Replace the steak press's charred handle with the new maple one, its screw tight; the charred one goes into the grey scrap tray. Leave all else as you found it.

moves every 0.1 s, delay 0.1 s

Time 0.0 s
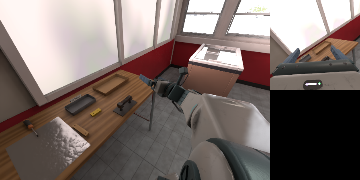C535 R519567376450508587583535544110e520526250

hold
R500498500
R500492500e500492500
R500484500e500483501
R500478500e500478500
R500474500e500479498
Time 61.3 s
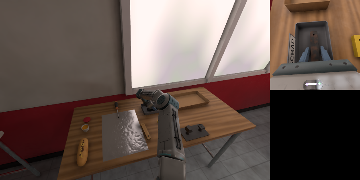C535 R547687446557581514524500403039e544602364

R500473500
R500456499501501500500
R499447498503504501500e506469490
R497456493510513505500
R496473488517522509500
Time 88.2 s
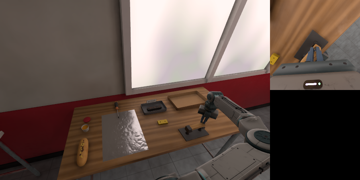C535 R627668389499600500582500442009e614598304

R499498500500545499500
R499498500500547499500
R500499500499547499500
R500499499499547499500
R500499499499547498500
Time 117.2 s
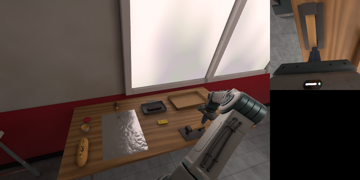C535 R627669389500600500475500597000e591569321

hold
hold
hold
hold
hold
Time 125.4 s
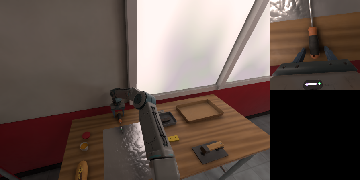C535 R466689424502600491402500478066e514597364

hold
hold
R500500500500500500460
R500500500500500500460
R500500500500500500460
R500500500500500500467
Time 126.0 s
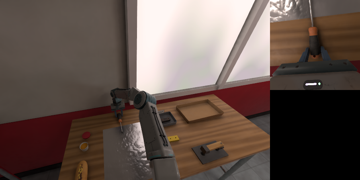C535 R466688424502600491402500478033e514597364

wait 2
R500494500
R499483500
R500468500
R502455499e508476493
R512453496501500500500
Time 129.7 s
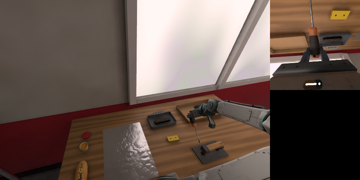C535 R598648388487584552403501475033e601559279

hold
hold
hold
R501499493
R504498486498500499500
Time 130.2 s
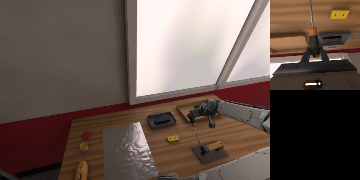C535 R598648388486584552403500475033e601560279

R505493481492500497500e492490495
R505489480485500496500
R505487482483500496500
R505488483482500495500
R505488484482500495500
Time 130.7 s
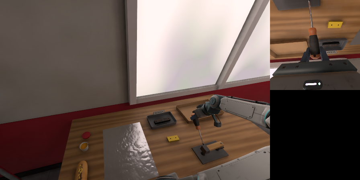C535 R600644379490592537403500475033e597554278

R504488484482500495500
R505487481483500495500
R505486476484500496500
R505485470487501499500e491491495
R506486465491502501500e493491484
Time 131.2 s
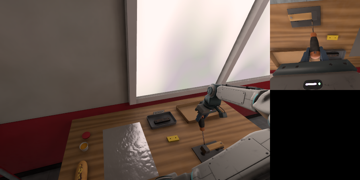C535 R603638369501600508404503473032e588546284

R507489462e493491477
R506492464e493492476
R503496473
R501499482
R501500490
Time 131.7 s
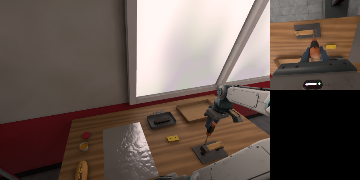C535 R607632353502600501403502474033e583541274

R502500493
hold
hold
hold
R499494505
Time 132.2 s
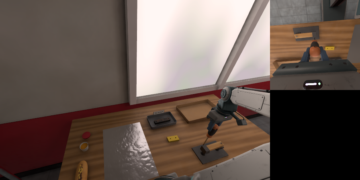C535 R608632349500600501403500475033e582541272

R498487510499500500500
R497481510
R498481505
R500487501
R500495500
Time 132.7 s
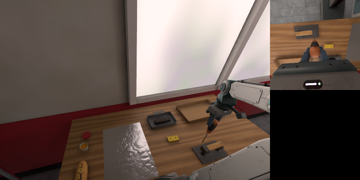C535 R607625353500600500403500475033e580539274

hold
hold
hold
R506500500500491500500e508506496
R513499499501481500500e515511494
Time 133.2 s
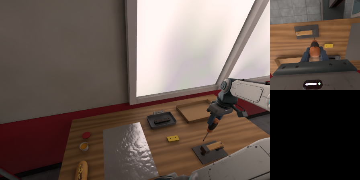C535 R608624353500600500405500470033e581540273

R520498498501471501500e521516492
R524498498500463501500e525520492
R527498499500459501500
R528498499501459500500
R527498498501459500500
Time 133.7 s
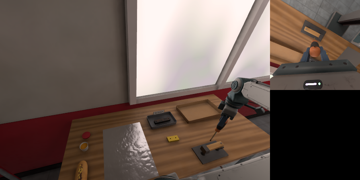C535 R621623352500600500443500417033e593550269

R527498498501458500500
R527498499500458501500e522525497
R526498498500460501500
R521498499500467500500
R515499499501476500500
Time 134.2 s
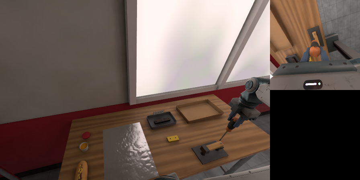C535 R634622350500600500507500400033e602561268

R507499500500487500500
R503499499500496500500
R500499500
hold
hold
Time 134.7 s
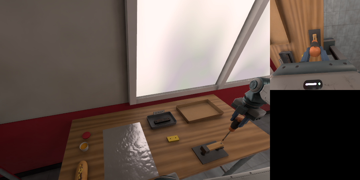C535 R637622350500600500524500403033e605564269

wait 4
R501504500
R502512499
R503515499
R502510499
R500505499
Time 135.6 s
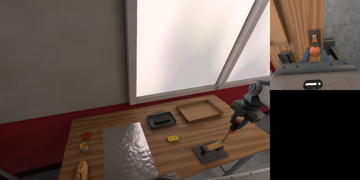C535 R638626350500600500524500403033e605565268

R499503499
R500503500
R500503500
R500503500
R500504500
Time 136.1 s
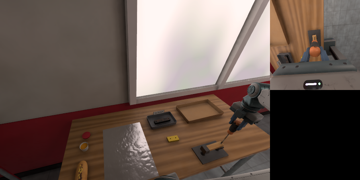C535 R638628350500600500524500403033e606566268

hold
hold
R501504500500503500500
R499504500500520499500
R499504501499538499500
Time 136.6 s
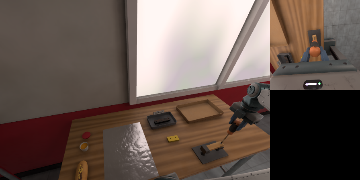C535 R638628350500600500518500402033e605564269

R499504501499547499500
R499504501499549499500
R499504501499549499500
R499504501499549499500
R501504501499549500500
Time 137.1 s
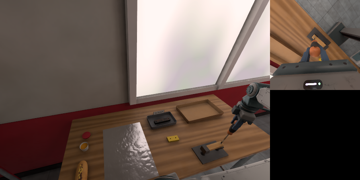C535 R637628351500600501445501417033e600557272

R501504501499549500500
R502505503498549500500
R500505503498549499500
R501504501499549499500
R501504500500549499500
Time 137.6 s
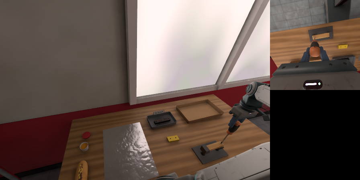C535 R638629352500600500400500492032e593550279

R503505499500549500500
R503505501499549500500
R502504500499549500500
R501504500499549499500
R501504500499549499500
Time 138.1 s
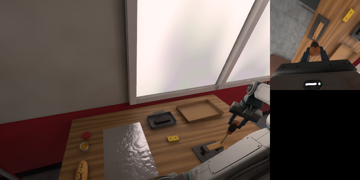C535 R639629352500600500432500573032e587546285

R501504501499549499500
R503504499500549500500
R503505499500549500500
R501505499500549499500
R501504500499549499500
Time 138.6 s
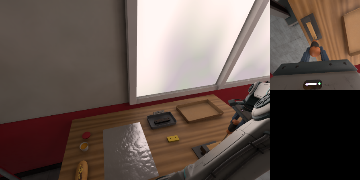C535 R640629351499600500515500599032e582543292

R501504499500549499500
R501504499500549499500
R500504499500549498500
R499504499500549498500
R499504499500549498500
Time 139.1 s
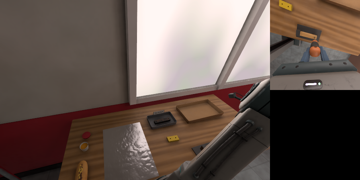C535 R640629350499600499591501541032e576541298

R501504499500549499500
R501504499500549499500
R499504499500545498500
R500504500500529498500
R501504500
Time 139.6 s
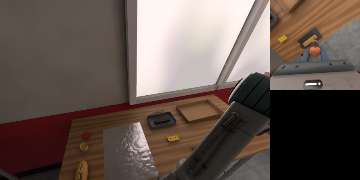C535 R639629350499600500591501459032e572540302

hold
hold
R501496500500496499500
R501492500500490499500
R500493501500474499500
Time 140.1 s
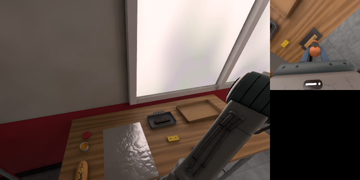C535 R639629349499600500591501458032e572540302

R500496501500458500500
R499499501500450500500
R501500499501449501500e507500489
R500499499501450501500
R501499499501450501500
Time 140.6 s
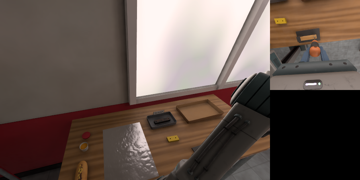C535 R639627349500600500592500538032e574540297

R498500502500449500500
R498500501500449500500e507502490
R500499500500449501500
R501499498501449501500
R500500500501449501500
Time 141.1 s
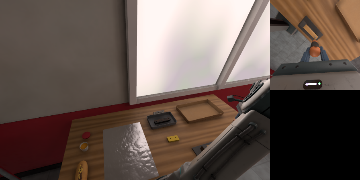C535 R639626350500600500523500597032e577540293

R497500501500449500500e508502491
R498500500500449500500
R500500500500450501500
R500499500500450501500
R500499501500449501500e509505490
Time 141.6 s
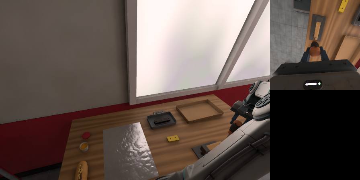C535 R638627350501600500441501581032e581542289

R500500500500449501500
R500500500500449501500
R500500499501449501500e510505489
R500499500501449501500
R498499500500449500500
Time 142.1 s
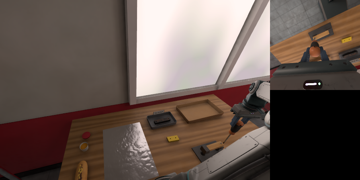C535 R639626350500600500400500499032e586544283

R498500501500449500500e510508489
R499500501500449501500
R500500500500450501500
R500499500500450501500
R499499501500449501500e513511489
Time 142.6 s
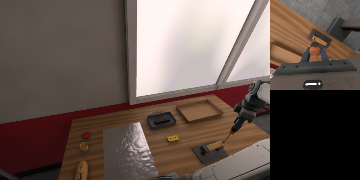C535 R638626350501600500443500418032e591548278

R499499500500449501500
R500500500500453501500
R500500501500470501500
hold
hold
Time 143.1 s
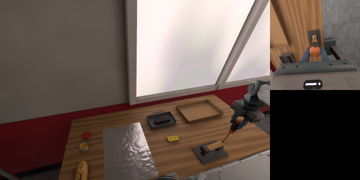C535 R638626350501600500521499402032e597553274

R500500499500500500500
hold
hold
hold
R499501501
R497505501
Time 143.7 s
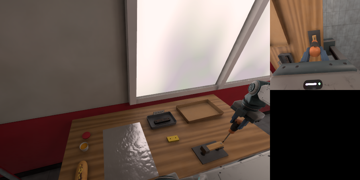C535 R638626350501600500523499403032e597554274

R497507501
R499505500
R500504500
R500504499
R500504500
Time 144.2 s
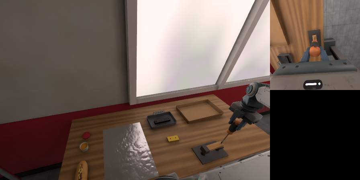C535 R638629350501600499523499403032e597554274

hold
hold
hold
R499504500500510499500
R499504500500529499500
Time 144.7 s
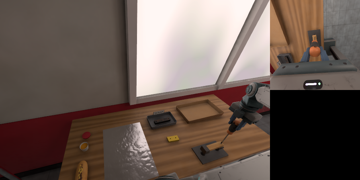C535 R638629350501600500521499402032e597554275

R500504501500542499500
R500504501500547499500
R500504501500547499500
R500504501500547499500
R500505501500547499500
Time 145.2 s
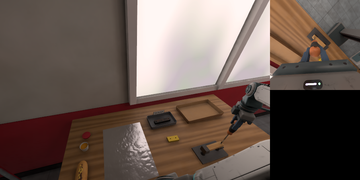C535 R637629351501600500447501415032e592549279

R500505501500548499500
R500504501500548499500
R502504502499547500500
R502505502499547500500
R501505501500548499500
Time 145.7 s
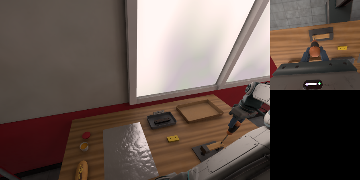C535 R638629352501600500401501487032e586544285

R502505501500548499500
R501504501500547499500
R501504500500547499500
R502505500500547499500
R502505500500547499500
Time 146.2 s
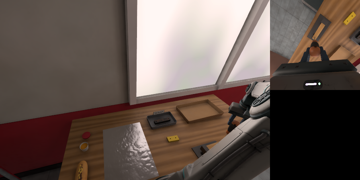C535 R638629352501600500426501567032e581542291

R502505500500548499500
R502505500500548499500
R502505500500547499500
R502504500500547499500
R502504500500548499500
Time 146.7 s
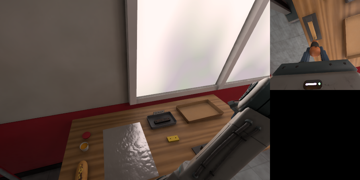C535 R639629352501600499504501600032e577541297

R501504498501548499500
R499504499501547498500
R499504500500547498500
R501505500500547499500
R501505499501547499500
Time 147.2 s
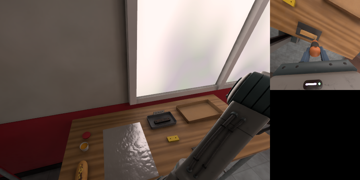C535 R639630351501600499579500561032e573540302

R501504499501548499500
R501504501500548499500
R501504501500547499500
R499504501500547498500
R499504498501547498500
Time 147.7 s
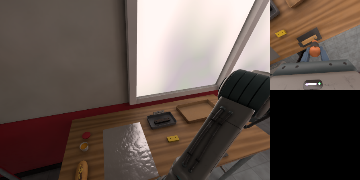C535 R639630350500600499595500470032e568540307

R499504500500547498500
R500504500500537499500
R500504500500519499500
hold
hold
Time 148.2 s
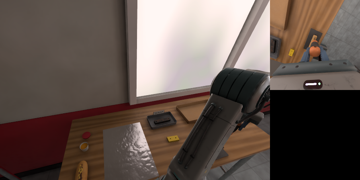C535 R638630350501600500569500427032e566540310

hold
R501495500
R500490500500497499500
R500490500500480500500
R499494500500462500500
R501497500500453501500
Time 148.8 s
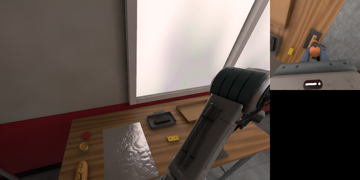C535 R638627350501600500577499436032e565539309

R500498500500450501500
R500499501500449501500
R499499501500449500500e506499490
R499500500500448500500
R500499500500448501500
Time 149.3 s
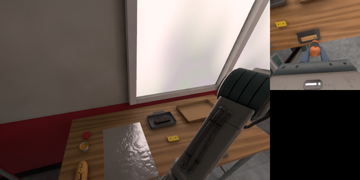C535 R638626350501600500597499523032e568539304

R500499500500449501500
R500499501500449501500
R500499501500448501500e507500490
R500499500500448501500
R500499500500449501500
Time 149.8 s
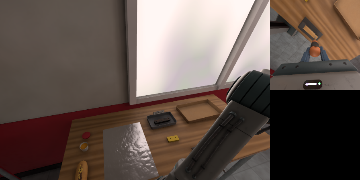C535 R638625350501600499536500593032e571539300

R499499500500449501500
R499499499501448501500
R500499498501448501500
R500499500500449501500e507502490
R499499500500449500500
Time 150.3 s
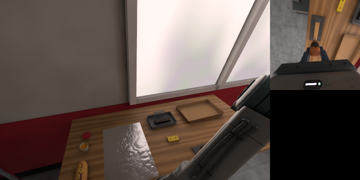C535 R638625350500600500436500577032e575539295

R500499501500448501500
R499498501500448501500
R500499501500449501500e508502490
R500499500500449501500
R500499498501448501500
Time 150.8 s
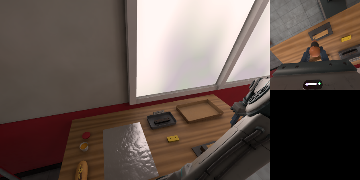C535 R638624350501600499400501501032e578540291

R499499499501448501500
R499499501500448501500e509505490
R500499501500449501500
R500499501500449501500
R500499499501448501500
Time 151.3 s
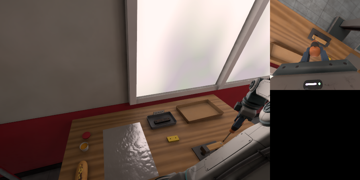C535 R638624350500600499442500418032e583542286

R499499499501448501500e511507488
R500499500500452501500
R500499500500470501500
R500500501
hold
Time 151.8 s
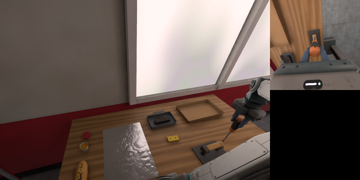C535 R638623350500600499522499402032e587545281

R500500500500500500500
hold
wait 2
R500504500
R501514500
R501517501
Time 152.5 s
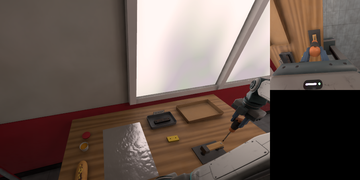C535 R638624350500600500523499403032e588546281

R500511501
R500504500
R498502499500500499500
R499503499
R499504500
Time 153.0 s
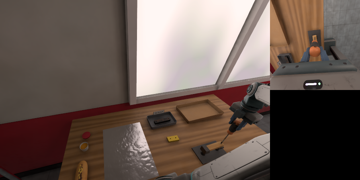C535 R638629350501600500523500403032e589547282

R500504500
hold
hold
R501504499500510501500
R500504500500529500500
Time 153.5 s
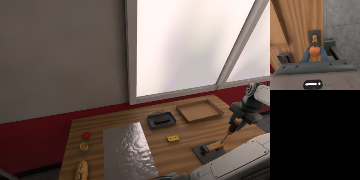C535 R638629351501600500522499402032e589547282

R499504501499542499500
R499504501499546499500
R499504502499547499500
R501505500500548500500
R499505501500548499500
